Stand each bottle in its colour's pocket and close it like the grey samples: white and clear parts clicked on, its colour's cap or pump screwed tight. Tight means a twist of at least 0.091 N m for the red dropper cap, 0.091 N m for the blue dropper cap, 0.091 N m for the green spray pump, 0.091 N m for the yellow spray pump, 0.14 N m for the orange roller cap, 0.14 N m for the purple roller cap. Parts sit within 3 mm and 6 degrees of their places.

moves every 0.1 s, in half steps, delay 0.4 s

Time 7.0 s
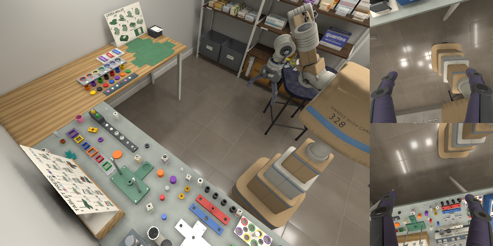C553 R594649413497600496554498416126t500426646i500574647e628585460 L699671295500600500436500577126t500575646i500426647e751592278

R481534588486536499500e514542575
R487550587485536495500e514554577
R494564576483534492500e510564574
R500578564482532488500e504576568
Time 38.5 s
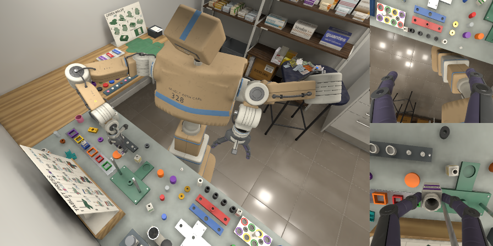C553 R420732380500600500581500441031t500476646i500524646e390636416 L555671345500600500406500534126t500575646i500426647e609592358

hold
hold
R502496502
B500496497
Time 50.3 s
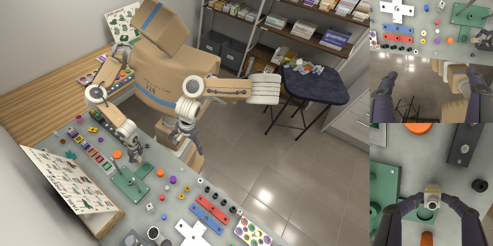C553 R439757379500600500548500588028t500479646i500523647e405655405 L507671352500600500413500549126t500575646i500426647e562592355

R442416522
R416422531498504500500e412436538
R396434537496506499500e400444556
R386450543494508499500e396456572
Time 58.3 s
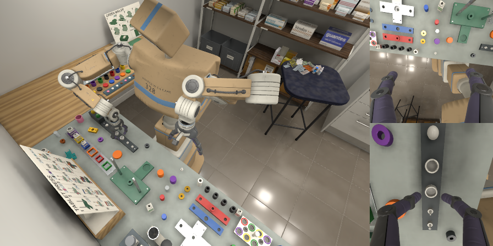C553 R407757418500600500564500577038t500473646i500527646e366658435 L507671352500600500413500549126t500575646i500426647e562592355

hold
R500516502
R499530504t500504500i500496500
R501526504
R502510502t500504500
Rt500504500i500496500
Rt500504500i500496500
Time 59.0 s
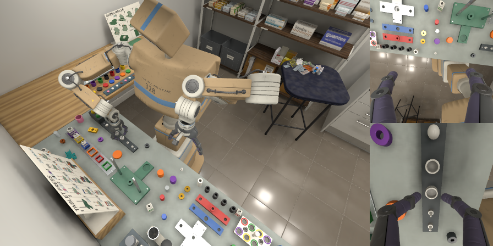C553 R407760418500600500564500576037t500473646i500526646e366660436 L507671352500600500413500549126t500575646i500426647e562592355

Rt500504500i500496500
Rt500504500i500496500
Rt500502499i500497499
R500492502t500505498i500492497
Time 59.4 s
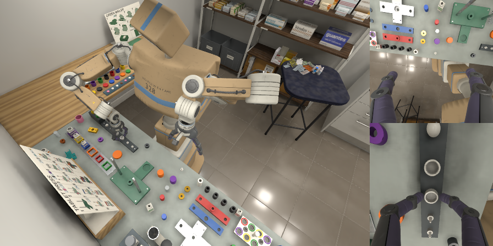C553 R407761418500600500564500577028t500478646i500522646e366661436 L507671352500600500413500549126t500575646i500426647e562592355

R498468502t500509497i500486495
R487440501t500509497
R459418501t500509497
R426410502t500509497i500487496
R399414505
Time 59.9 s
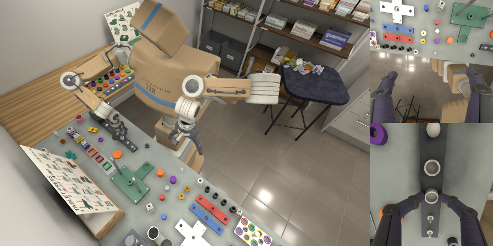C553 R407761418500600500564500577024t500480646i500520646e366661436 L507671352500600500413500549126t500575646i500426647e562592355

R384428507e459436593
R376458514e472460590
R367480520t500508497i500489496e479480588
R366496524t500507498i500490497e489498569
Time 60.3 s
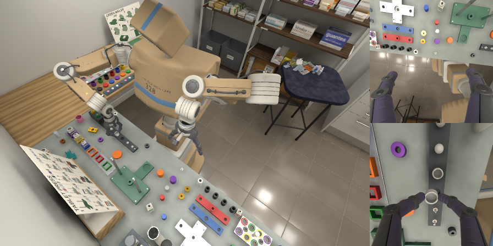C553 R396744418500600500564500576022t500481646i500519646e358646448 L507671352500600500413500549126t500575646i500426647e562592355

R362500523i500489496e495500550
R363502519t500509497i500487496e498498526
R364500515
R366502512t500510497i500486496
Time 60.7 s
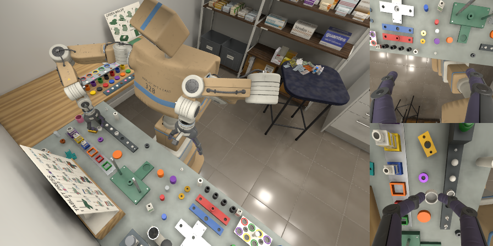C553 R374737420501600500564500576022t500481646i500519646e354641462 L507671352500600500413500549126t500575646i500426647e562592355

R377506512
R404514508i500486495
R439520505
R473516502
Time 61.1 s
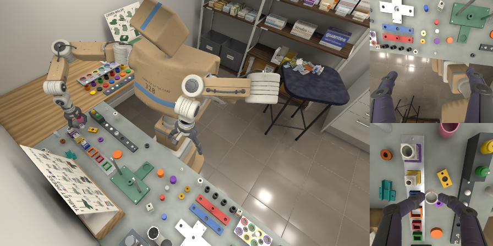C553 R342738425501600500565499576022t500481646i500519646e353641470 L507671352500600500413500549126t500575646i500426647e562592355

R494506501
Rt500506498i500490497
Rt500504499i500494498
hold
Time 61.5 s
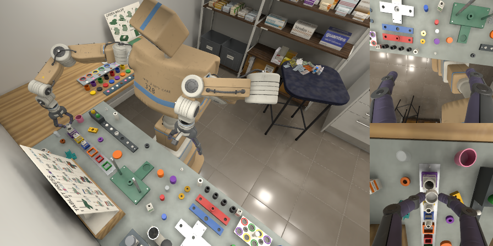C553 R324741427501600500565499576022t500481646i500519646e353643464 L507671352500600500413500549126t500575646i500426647e562592355

hold
R506496501
hold
R506496501
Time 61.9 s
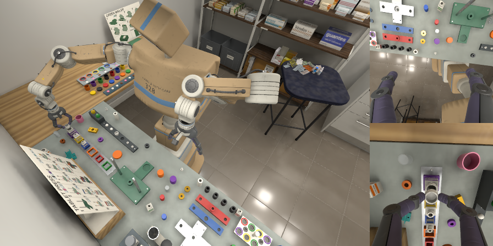C553 R323742427500600500564500577022t500481646i500519646e353644463 L507671352500600500413500549126t500575646i500426647e562592355

hold
hold
hold
R502500500
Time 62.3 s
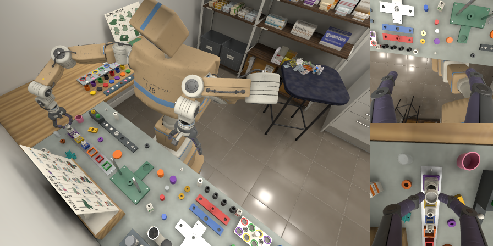C553 R323742427500600500564500577023t500480646i500520646e353644464 L507671352500600500413500549126t500575646i500426647e562592355

R502504500
R502506502
R503508503
R502508500
R502508500
R502508500
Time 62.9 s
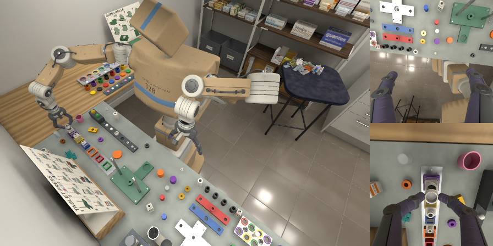C553 R323743426500600500564500577023t500480646i500520646e354644463 L507671352500600500413500549126t500575646i500426647e562592355

R503508503
R504508501
R504508501
R504510501t500505498
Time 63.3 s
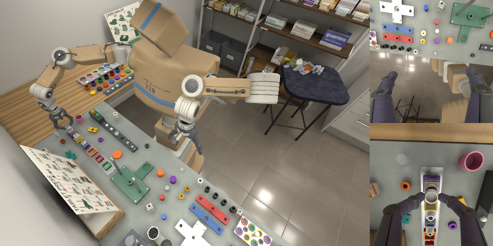C553 R323745427500600500564500577023t500480646i500520646e354646462 L507671352500600500413500549126t500575646i500426647e562592355

Rt500506498i500492498
Rt500507497i500491497
Ri500489497
Rt500508497i500488496
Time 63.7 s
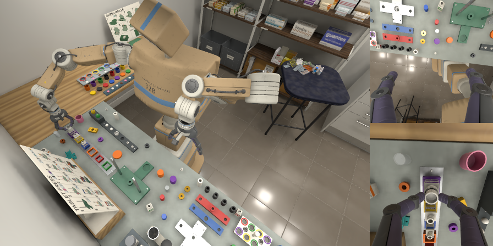C553 R323747427500600500564500577022t500481646i500519646e354647462 L507671352500600500413500549126t500575646i500426647e562592355

R503500503t500512495i500481493
Rt500521491i500470486
R503502503t500526487i500463480
hold
R503502503
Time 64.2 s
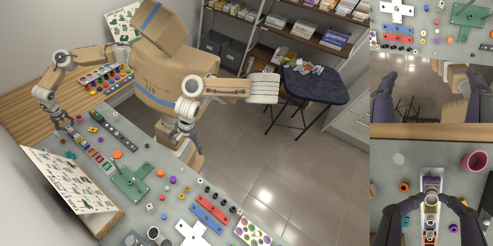C553 R323748427500600500564500577021t500481645i500519646e354648462 L507671352500600500413500549126t500575646i500426647e562592355

R503506503
R503510503
R503514503
R506516501
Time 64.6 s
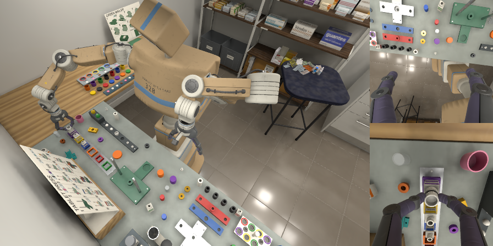C553 R323748427500600500564500577019t500483645i500518645e354648462 L507671352500600500413500549126t500575646i500426647e562592355

R506516501
hold
hold
hold
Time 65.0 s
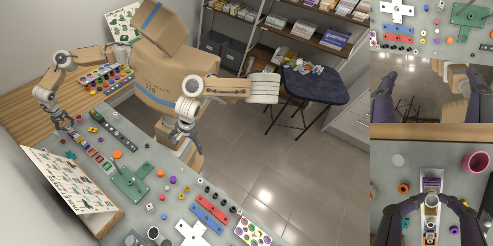C553 R323749427500600500565500576019t500483644i500518645e354648461 L507671352500600500413500549126t500575646i500426647e562592355

R510512500
R513512499
R513516499
R510520500
hold
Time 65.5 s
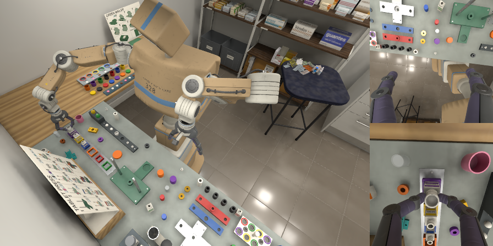C553 R323750427500600500565500576018t500483644i500518645e354649461 L507671352500600500413500549126t500575646i500426647e562592355

hold
R508514500
hold
Rt500519492i500469484
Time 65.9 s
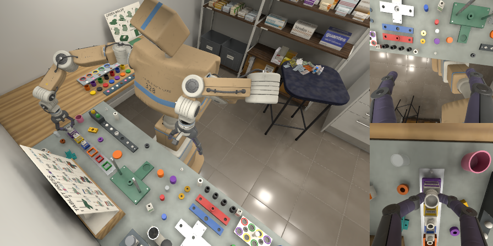C553 R323750427499600500565501576019t500483644i500518644e354649461 L507671352500600500413500549126t500575646i500426647e562592355

Ri500468484
R511508498t500515494i500473487
R511500498t500503499i500489496
R511498498t500491503i500505502
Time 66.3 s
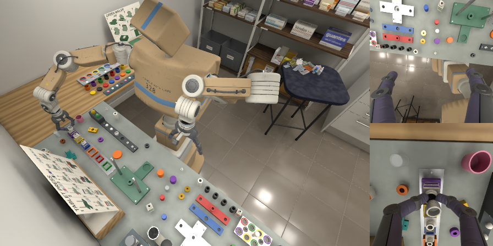C553 R323750427499600500565501576013t500486642i500516644e354649461 L507671352500600500413500549126t500575646i500426647e562592355

R509500498t500488503i500510503
R506488499t500486504i500512503
R506472501t500487503i500510502
R504462501t500491502i500504500
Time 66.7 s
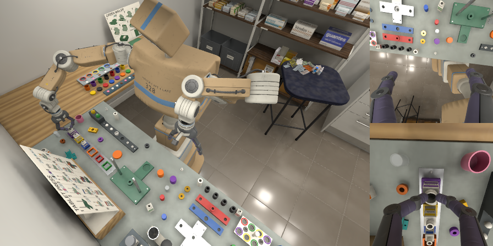C553 R323750427499600500565500576013t500486643i500515644e354649461 L507671352500600500413500549126t500575646i500426647e562592355

R504460501t500499500i500500499
R503470503t500503499
Rt500504499i500499500
hold
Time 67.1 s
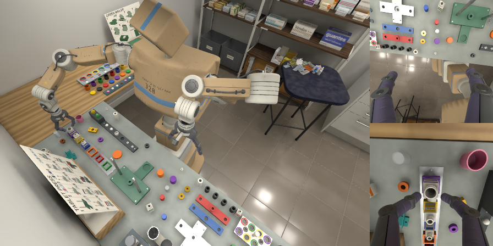C553 R324747426500600500564500577039t500471647i500526647e354647462 L507671352500600500413500549126t500575646i500426647e562592355

hold
R502496500t500501500
R500496500t500505500i500495500
hold
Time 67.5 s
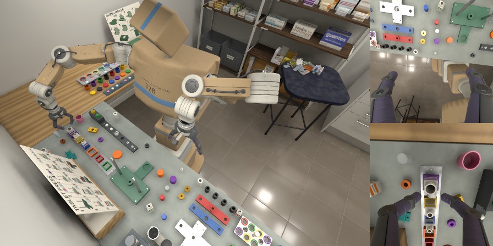C553 R324742427500600500564500577036t500473646i500526646e353644464 L507671352500600500413500549126t500575646i500426647e562592355

Rt500505500i500495500
Rt500505500i500495500
Rt500505500i500495500
Rt500505500i500495500
Rt500505500i500495500
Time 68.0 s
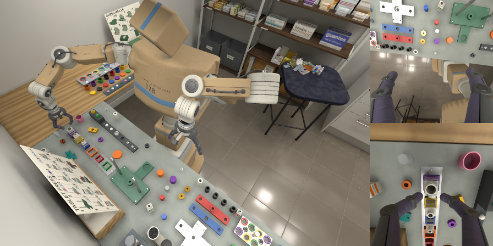C553 R323742426500600500564500577030t500477646i500523647e353645463 L507671352500600500413500549126t500575646i500426647e562592355

Rt500505500i500495500
Rt500505500i500495500
Rt500505500i500495500
Rt500505500i500495500
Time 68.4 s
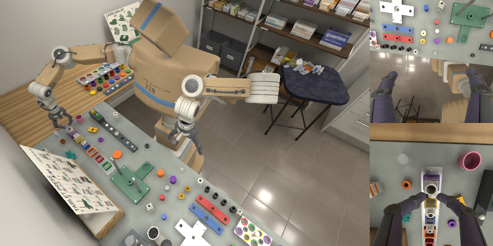C553 R323743426500600500564500577019t500483646i500517647e353645463 L507671352500600500413500549126t500575646i500426647e562592355

Rt500505500i500495500
Rt500505500i500495500
Rt500504500i500495500
Rt500505498i500492497
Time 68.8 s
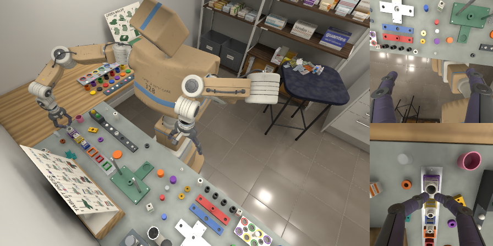C553 R323743426500600500564500577007t500488646i500512647e353645463 L507671352500600500413500549126t500575646i500426647e562592355

Rt500512494i500482491
Rt500507497i500489495
Rt500504499i500494498
Rt500503499
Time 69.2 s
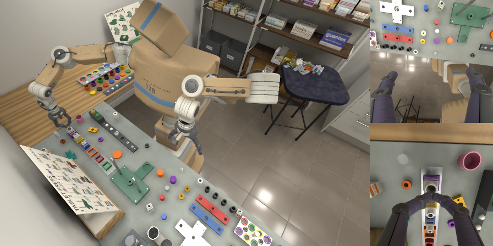C553 R323743426500600500564500577000t500494647i500508647e353645463 L507671352500600500413500549126t500575646i500426647e562592355

hold
R504500501i500494497
R504506501t500503498i500495497
R504508501
R502508500
R502508500i500495498
R504508501
R504506501
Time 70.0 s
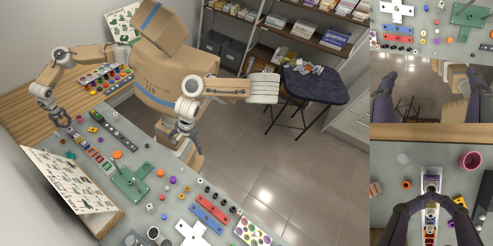C553 R323743426500600500564500577000t500494646i500507647e354645463 L507671352500600500413500549126t500575646i500426647e562592355

R503506503
R503506503t500502498
R504508501
R502508500
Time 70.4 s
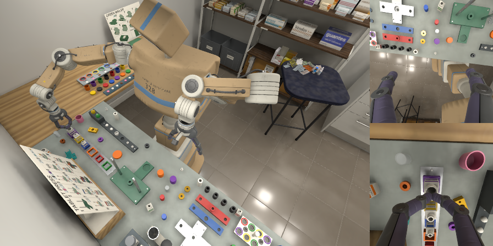C553 R323746426500600500564500577000t500494646i500507647e354646462 L507671352500600500413500549126t500575646i500426647e562592355

R502508500i500496498
R503508503t500503499
hold
R503502503t500507497i500490495
